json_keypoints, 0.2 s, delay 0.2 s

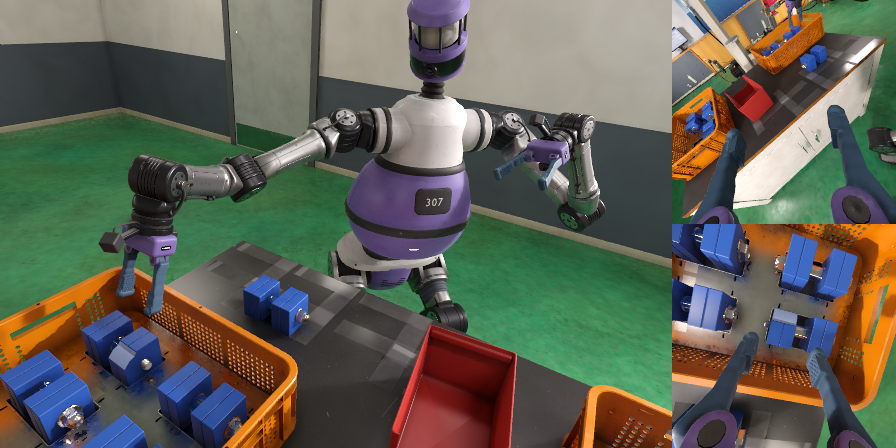R 519 -731 161, 24 -25 -94, -72 -69 0, 62. L 397 72 303, 34 -82 -46, -94 -30 -17, 100. Camera 1124 -555 622, -85 23 -48, 23 97 6
{"right": {"points": [491.1, -701.2, 273.4, 549.0, -702.6, 160.5, 490.0, -759.5, 160.8]}, "left": {"points": [355.7, 170.5, 358.0, 340.4, 54.2, 292.8, 453.1, 89.7, 313.6]}}

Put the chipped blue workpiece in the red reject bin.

{"right": {"points": [500.0, -710.9, 227.8, 558.1, -712.1, 115.0, 499.2, -769.2, 115.1]}, "left": {"points": [355.8, 170.3, 357.8, 340.5, 54.0, 292.7, 453.2, 89.5, 313.5]}}
